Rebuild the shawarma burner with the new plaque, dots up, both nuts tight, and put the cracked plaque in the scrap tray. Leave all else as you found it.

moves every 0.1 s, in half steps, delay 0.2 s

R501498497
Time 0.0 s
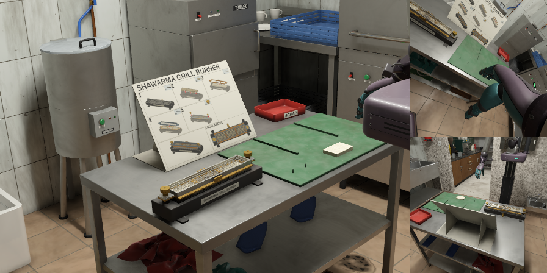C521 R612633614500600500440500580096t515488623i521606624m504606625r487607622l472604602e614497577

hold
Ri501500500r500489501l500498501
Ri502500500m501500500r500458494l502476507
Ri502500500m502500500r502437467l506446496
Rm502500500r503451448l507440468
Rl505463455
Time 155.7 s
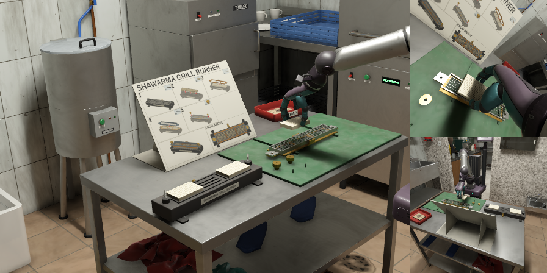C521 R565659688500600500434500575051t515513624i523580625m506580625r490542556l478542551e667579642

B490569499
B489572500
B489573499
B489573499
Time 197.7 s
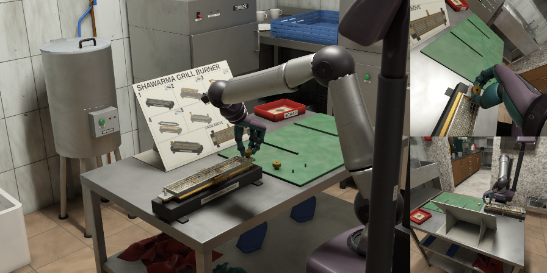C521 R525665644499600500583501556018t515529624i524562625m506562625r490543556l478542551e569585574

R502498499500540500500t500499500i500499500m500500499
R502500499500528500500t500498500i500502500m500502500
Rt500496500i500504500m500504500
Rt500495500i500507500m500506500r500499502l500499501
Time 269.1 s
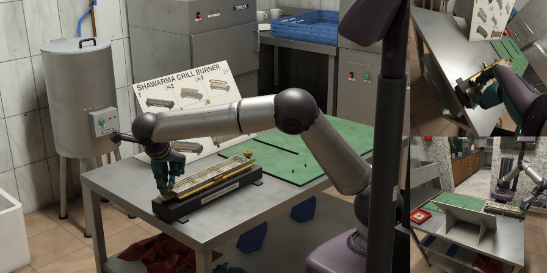C521 R466665589499600500540500592018t515528624i523561625m506561625r490542556l478542551e540599533

R501498497500536500500t500499500i500501500m500501500r500499500
Rt500497500i500503500m500503500r500499500
Rt500495500i500505500m500504500
Rt500495500i500507500m500508499r500498502l500499501
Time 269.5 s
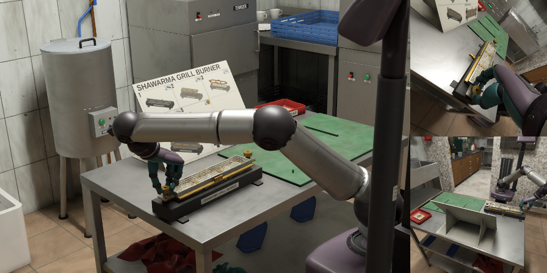C521 R466665589500600501571500570020t515527624i524563625m506562626r490542556l478542551e531607536

R502498499500502500500t500499500m500506500r500499506l501498505
Ri500503500r500499505l501499504
Rl501498504
R504498501r500500502l500499504
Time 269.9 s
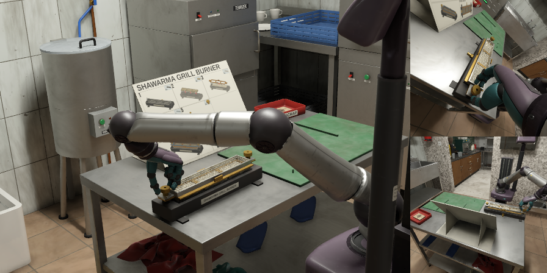C521 R466665588500600501575500567032t515523624i524570625m506570625r490540559l478540553e530608537

R504498501500492500500r500500502l500499504
R504498501500454500500r500500502
R503498501500410500500r500500502
R504496499500372500500r500500502
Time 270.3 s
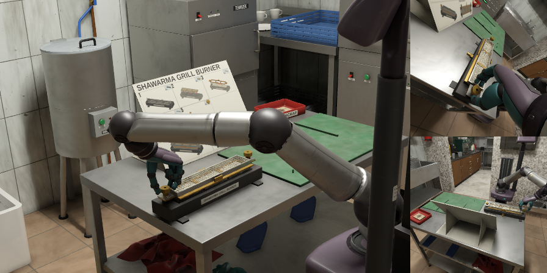C521 R466665589500600501575499567032t515524624i524570625m506570625r490540563l478539558e530608537

R504498499500354500500r500500502
R503498497500344500500
R503500497502344499500
R502498495503348501500
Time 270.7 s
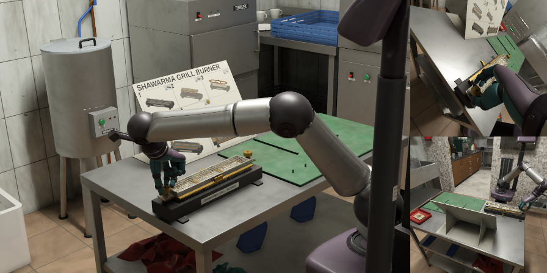C521 R466665589500600500530500595032t515524624i524570625m506570625r490540565l478539559e543597533

R502498495503354501500
R502498495501366502500
R503496497501378504500
R502496499501390504500
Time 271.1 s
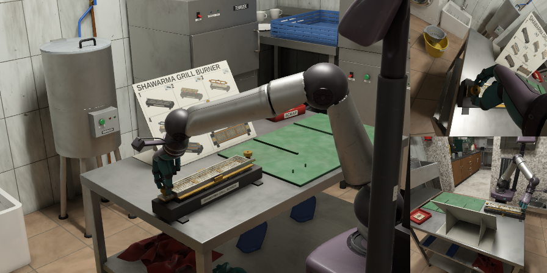C521 R466665589501600499452501588031t515524624i524570625m506570625r490540566l478539559e561585540

R503494501501396504500
R501494504501398504500
R501494504499398504500
R501494504499392504500
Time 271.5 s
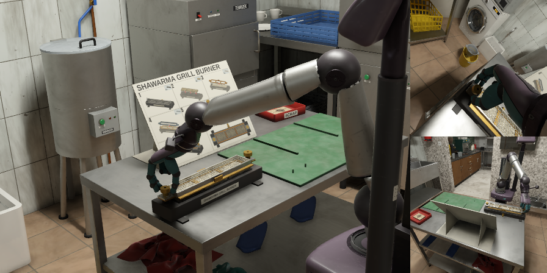C521 R466666588502600500410502543032t515524624i524570625m506570625r490540566l478539559e569581552

R501494502499382503500
R500494500497370503500
R500494500497360503500e443554608
R500494500497350503500
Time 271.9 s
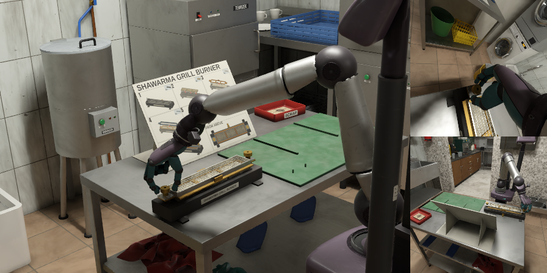C521 R466665588502600501401502489031t515524624i524570625m506570625r490540566l478539559e570583565

R503496501496346501500
R503496501496342501500t500504500i500496500m500495500
R505498502496342499500
R506498504497356499500i500496500m500494500
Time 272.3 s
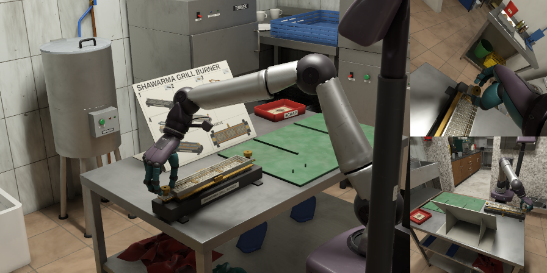C521 R466665588500600502436502423031t515524624i524570625m506570625r490540566l478539559e560591581

R505500502497398499500t500498500i500496500m500494500
Ri500496500m500494500
Ri500495500m500497499
R503500503499506498500i500495500m500500499
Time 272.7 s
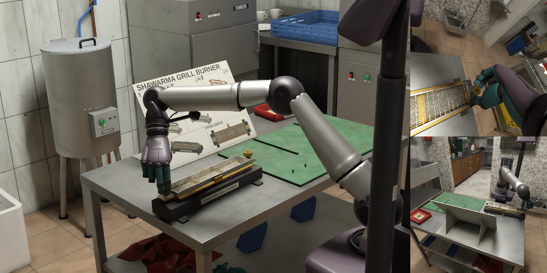C521 R466665588499600501507501400023t515526624i524565625m506563626r490540566l478539559e544607589

R503500503500550500500i500495500
R503500501500596500500t500504499i499499499m500497499e576426485
R503498501500628500500t501510498i499496498m500493498r500501498l501501498
R503498501500646500500t501514497i498494497m500491497r500500497
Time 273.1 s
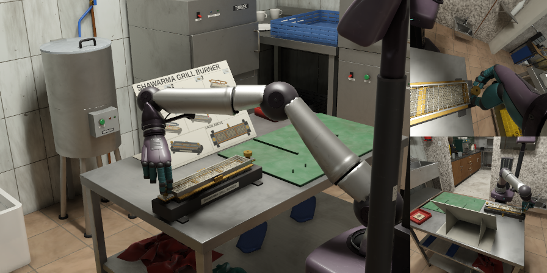C521 R466665588500600500510500401023t515524624i524561626m506563625r490540566l478539559e543608590

R503498503498652501500r500500497l501501497
R503498503501654502500r500500497
R506498504501654502500r500500497l500500498
R506498504501650504500r500500497l500500498
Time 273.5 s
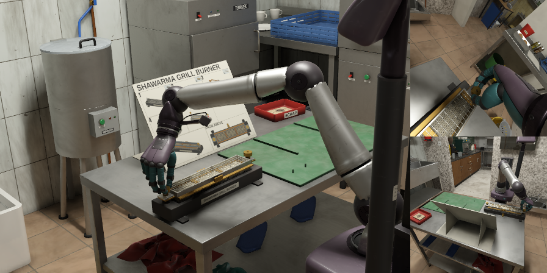C521 R466665588501600501444501417019t515527624i523560625m507561625r490540563l479540557e558593583

R506498504501638504500r500500497l500500498
R505498502499624504500
R507498502499612504500m499490496r500501497l500501498
R506498500501606504500
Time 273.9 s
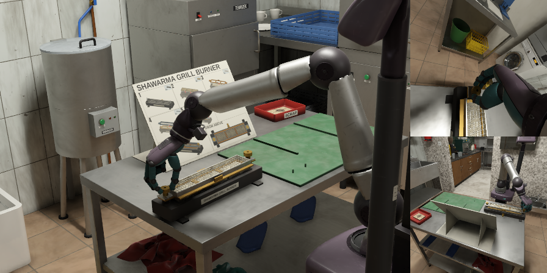C521 R465665588502600501402502481019t515528624i523561625m507562625r490540560l479540554e569583567

R506498500501604504500
R504498501501606502500i499492498r499501499l500501499
R504498501501612502500
R504498501503620501500e443526412
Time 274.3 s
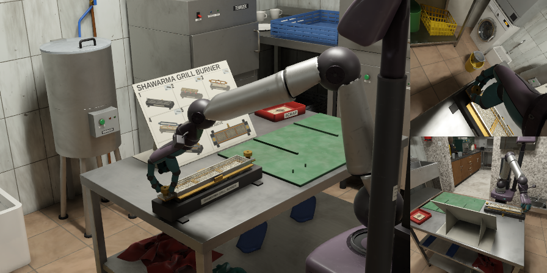C521 R466665588501600500408501538019t516529624i524562625m506562626r490541557l479541552e570581554

R504498501504632501500t499510497r500501499l500500499
R504496499504642501500
R504496499504648501500
R504496499503652501500
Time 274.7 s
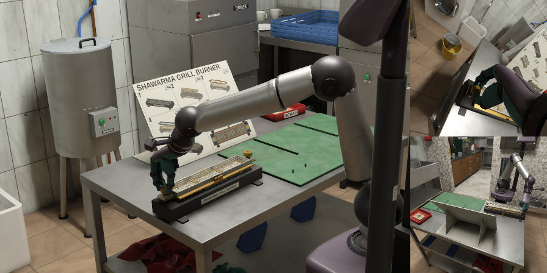C521 R466665589500600499446501584018t516528624i524562625m506562625r490542556l478542551e563584542

R503496497502652499500i499494498m500492497r500501500
R503498497502646499500
R505498496501616497500
R505498496499580498500t500510498i499497499m500493497
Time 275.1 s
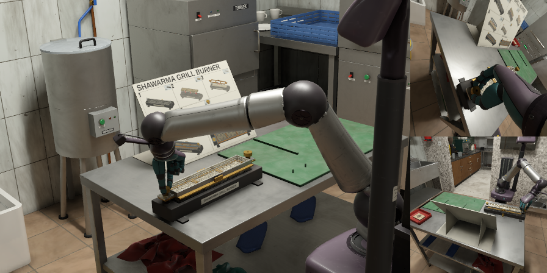C521 R466665589499600500522500597019t515527624i524560625m506561625r490543556l478542551e545595533

R503498497499550498500t500504499i500499500m500497499
R503498497498534501500t500499500i500501500m500501500
R503498497500522500500t500497500i500502500m500503500
Rt500495500i500504500m500504500
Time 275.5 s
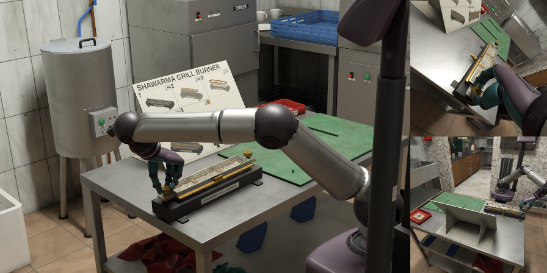C521 R466665589500600501569500573020t515527624i524561625m507562626r490543556l478542551e532606536

R502498499
Rt501500500
Rt500502500i500503500m500504500r500499501l500499501
Ri500504500r500500503
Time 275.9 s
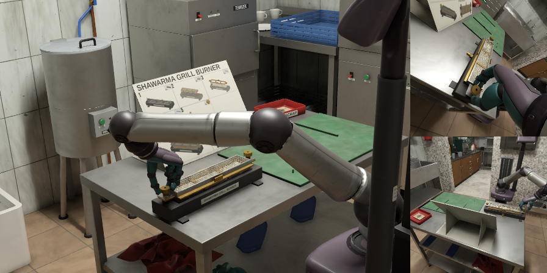C521 R466665588500600501575499566028t514522624i524565625m507566626r490543556l478542551e530609537

Ri499503500r500499504l501498505
R502498499500492500500r500497505l501499503
R502498499500456500500r500498505l501499506
R502498499500414500500i500501500r500499505
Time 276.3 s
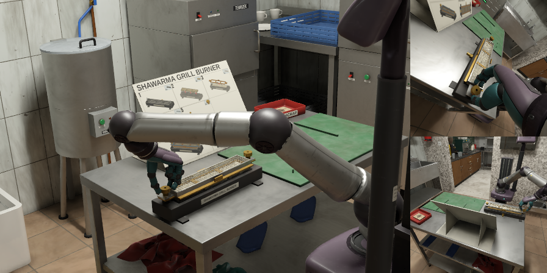C521 R466665589500600501575499566030t515524624i524569625m507570626r490543559l478540553e530609537

R504496501500380500500l500500504
R504496499500362500500r500500502
R504498499500356500500t500499501
R503498497500352500500
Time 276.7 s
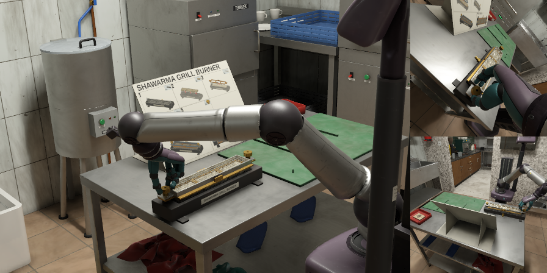C521 R466665589500600500550500587031t515524624i524570625m507570626r490540565l479539559e537601534

R502500495501352502500
R502498495503354501500
R502498495503364503500
R503498497501376504500
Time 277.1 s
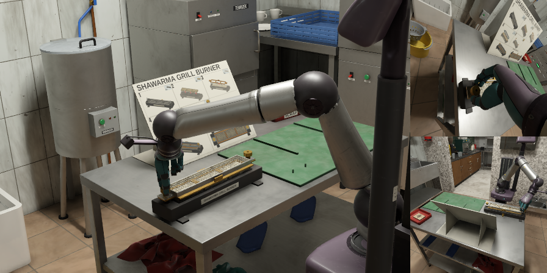C521 R466665589501600499476501597032t514523625i524570625m507570626r490540566l478539560e556588537

R502496499501386504500
R503494501501394504500
R501492502501396504500
R503494501501396504500
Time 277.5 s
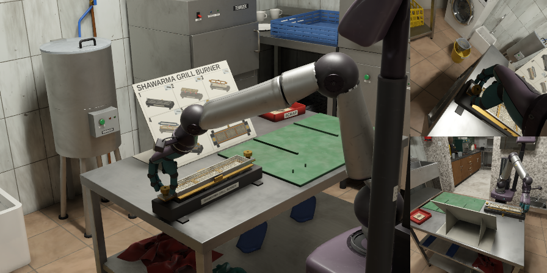C521 R466666588502600499419502559032t514523625i524570625m507570626r490540566l478539560e568582548

R501494504499390503500
R501494504499384503500
R501496502497372503500
R500496500497362503500t499500499
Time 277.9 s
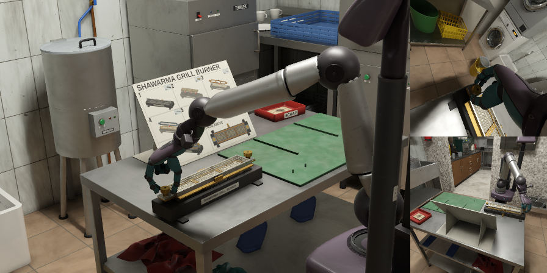C521 R466665588502600501400502508031t515524625i524570625m507570626r490540566l478539560e571582560

R500496500497356503500e433562607
R501494502496354501500
R503496501496352501500
R503496503496352499500t501503500i500495500m500494499
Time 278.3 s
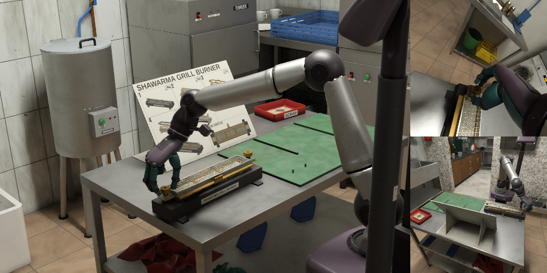C521 R466665588501600502418502443031t515524624i524570625m507570626r490540566l478539560e565588576

R505498502496352499500
R506500504497358499500t500503501i500495500m500494500
R505500502497392499500t500503500i500495500m500495500
Rt500504500i500495500m500495500
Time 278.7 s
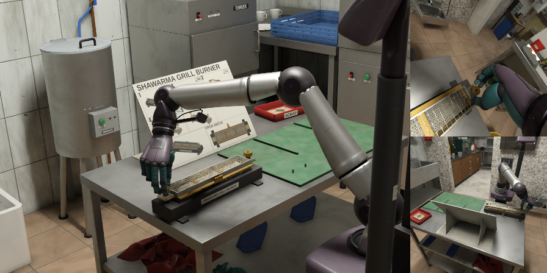C521 R465665588499600501482501402025t515526624i524566625m507565625r490540566l478539560e550602588

R505500502499470498500t500501500i500499500m500499500
R505500502501494497500t500508498i499497498m499497498l501500499
R503502501501536497500t501516495i499493497m499493496r500500497l501500497
R503500501500582500500t502522493i499490497m499489495
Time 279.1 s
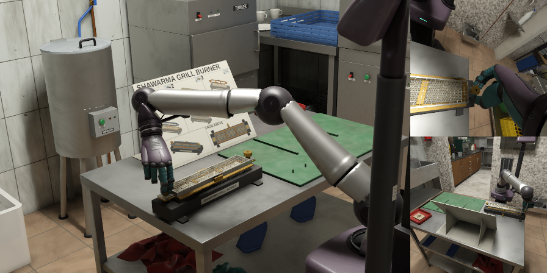C521 R466665588499600500528500404021t515527625i524563626m507562626r490540566l478539560e539612589

R504498501500620500500t502520494m500490496r500500497l501500497e598408490
R504498501499638503500t503519494i498490497r500500497l500500498
R504498501498646501500m500490496l500500498
R504498501499650503500t504520494r500500497l500500498
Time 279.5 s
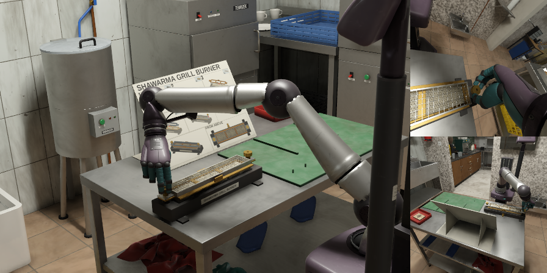C521 R466665589500600501499501400018t514529624i524562625m506562625r490540563l479539556e546606590

R504498501499650503500
R504498501501650502500r500501497l500501498
R504498501501642502500
R504498501501632502500
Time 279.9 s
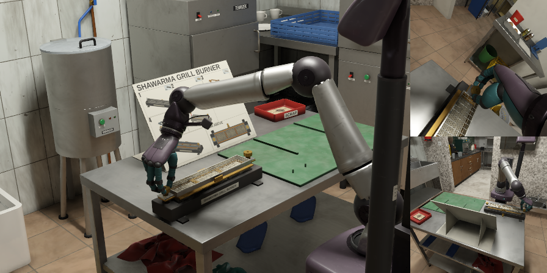C521 R466665588501600501430501429018t513529624i524562625m506562625r490540559l479540554e562590580

R504500501499622504500t505520494r499501498l500501498
R504500501499612504500
R504500499501608504500
R504498499501604502500r500502499
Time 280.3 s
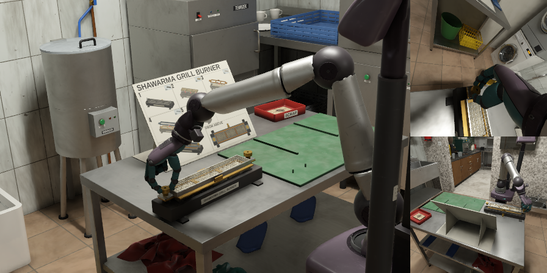C521 R466665589502600501400502493018t514530624i524562625m506562625r490541557l478541552e570582565

R504498499501604502500
R502498499501606502500e465510415
R502498499503588503500
R502496499503558503500
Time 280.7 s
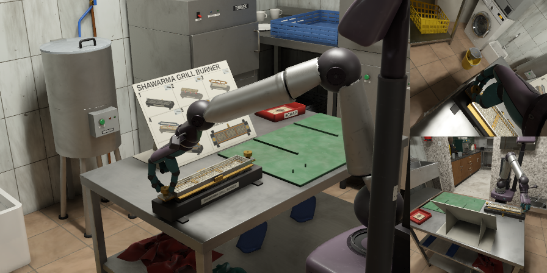C521 R466665589501600500412501547018t514530624i524563625m506562625r490543556l478541551e570581552

hold
hold
Rt504513496i498493498m500492497
hold
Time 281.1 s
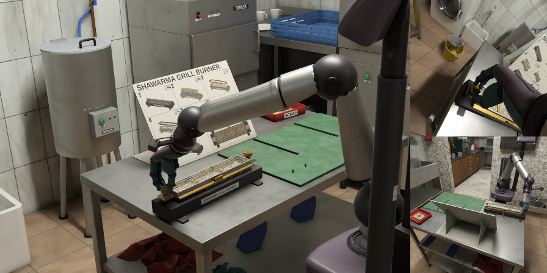C521 R466665589500600500435500576018t514530624i524562625m506562625r490543555l478541551e566582544

R502498499500502500500
R502498499500512500500t503515496i499492498
R502498499500528500500t503517495i499491497m499491497
R502498499500544500500t503519494i498490497m499490496
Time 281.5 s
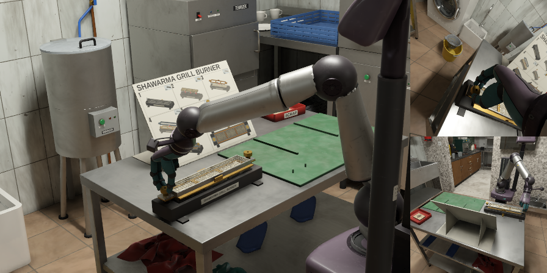C521 R466665589500600500436499577018t515529624i523563625m506562625r490543555l478541551e565583543

R502498499500554500500t503514496i498493497m500493497
R502498499500558500500i498493498
R502498499500558500500i499493498
R502498499500558500500t504516496i499492498m499492497
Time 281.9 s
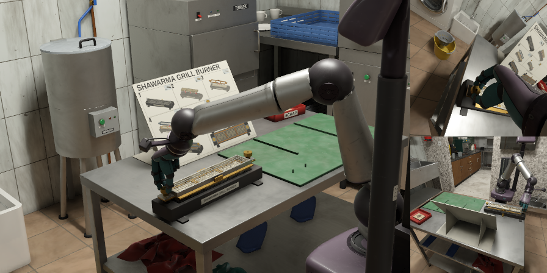C521 R466665589500600500452500587018t515529624i523562625m506561625r490543555l478541551e562584540

R502498499500558500500t504518494i499491497m499491496
R502498499500560500500t504520494i498490497m499490496
R502498499500560500500m500490496
R502498499500560500500
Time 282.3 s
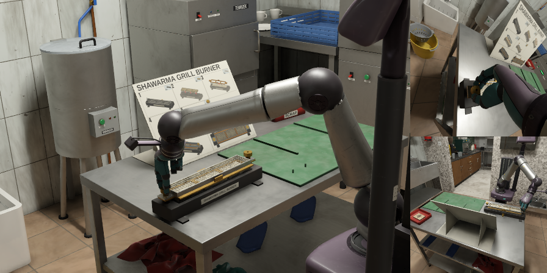C521 R466665589500600500481500598018t515529624i524562625m506562625r490543555l478541551e555588536

R502498499500558500500
R502498499500558500500
R502500499500558500500
R504500499500548500500
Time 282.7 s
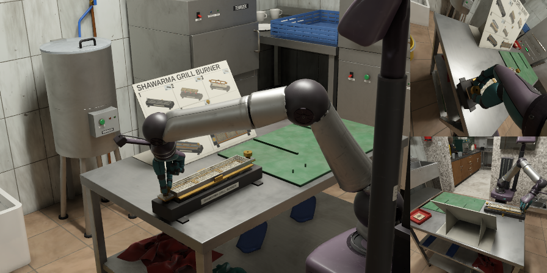C521 R466665589500600500512500599018t514529624i523562625m506562625r490543555l478541551e548593533

R504498499500532500500
R504498499
Rt507520493
hold
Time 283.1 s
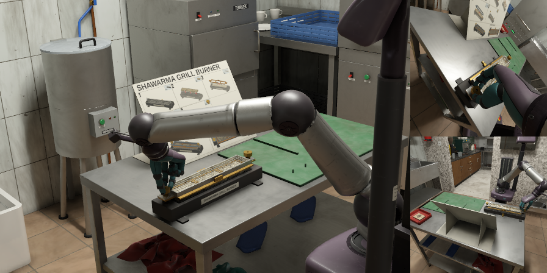C521 R466665589500600501538500593018t513529624i523562625m506562625r490543555l478541551e541598533

hold
R503498501500494500500t504514496i499493498m500492497
R503498501500490500500t501504499i500498499m500498499
R502498499500490500500t500499500i500501500m500501500
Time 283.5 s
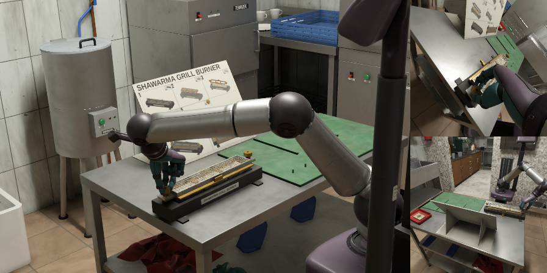C521 R466665589500600501540500592017t514530624i523562625m506562625r490543555l478541551e540599533

Rt500497500i500504500m500503500
Rt500495500i499506500m500506500
R502500499500498500500t501494500i500507500m500509500r500499502l501498503
Rt501497500m500506500r500498506l500498505
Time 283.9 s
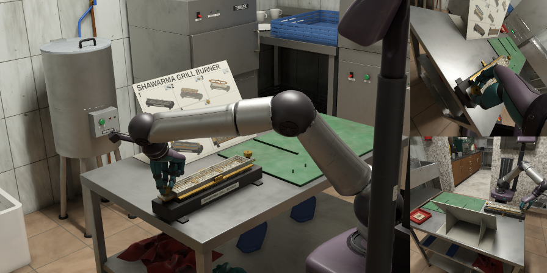C521 R466665589500600500536500593022t514527624i524564625m506564626r490543555l478541551e541598533

Rt501500500i500502500m500502500r500498504l500499504
R504494501t500495500i500506500m500505500r500499506l500500505
R504474501t500486500i500515500m500514500r500499505
R504448499r500499505l501500503
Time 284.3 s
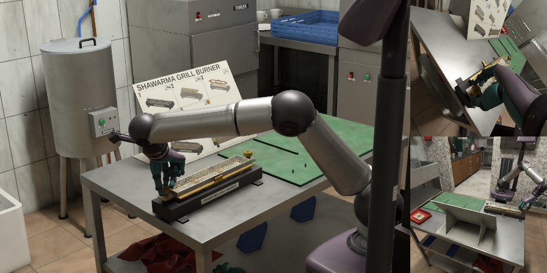C521 R466665589500600500535500594033t515523624i524571625m506571625r490541560l478539555e541598533

R508418493500504500500r500500502
R515398484500510500500r500500501
R530394470500522500500l500500501
R543398455500532500500
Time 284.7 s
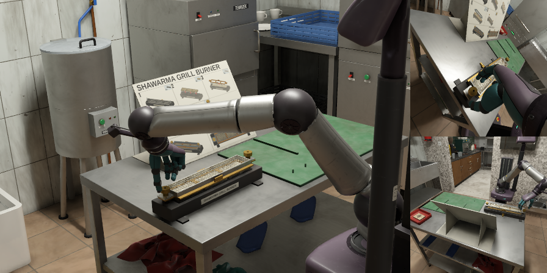C521 R466659588500600500535500593060t514510624i524585625m507585626r490540566l479539559e542597533

R553416442500542500500
R559434434498546501500
R557452439500542500500
R547468449500536500500
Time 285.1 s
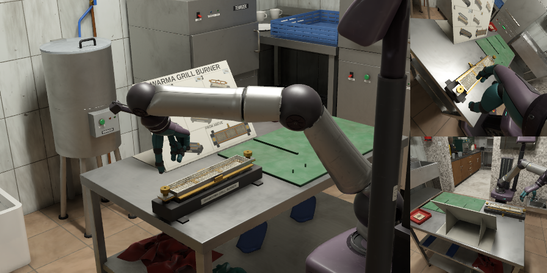C521 R471644583500600501548500588062t515508624i524585625m506585626r490540566l478539560e546595533

R532480465499524498500
hold
hold
hold
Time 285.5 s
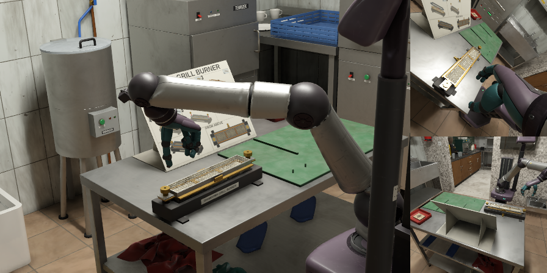C521 R478638574499600501565500576062t515508624i524585625m506585626r490540566l478539560e548593530

hold
hold
hold
hold
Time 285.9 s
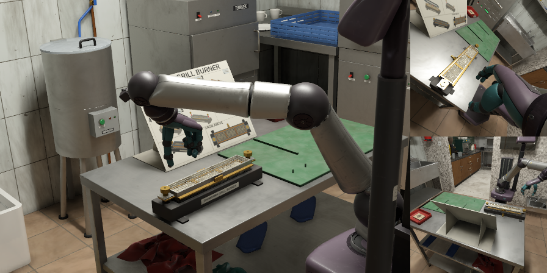C521 R479637573500600500567500574062t515508624i524585625m506585626r490540566l478539560e548593530

hold
hold
hold
hold
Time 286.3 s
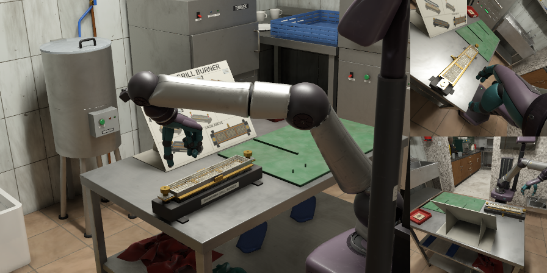C521 R479637573500600500567500574062t515508624i524585625m506585626r490540566l478539560e548593530

hold
hold
hold
hold
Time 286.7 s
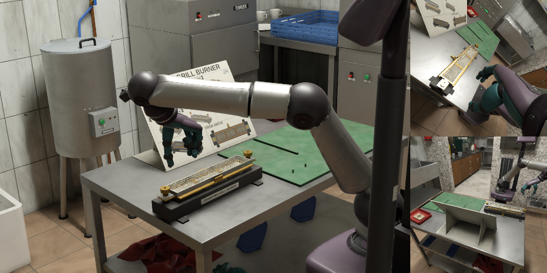C521 R479637573500600500567500574062t515508624i524585625m506585626r490540566l478539560e548593530

done
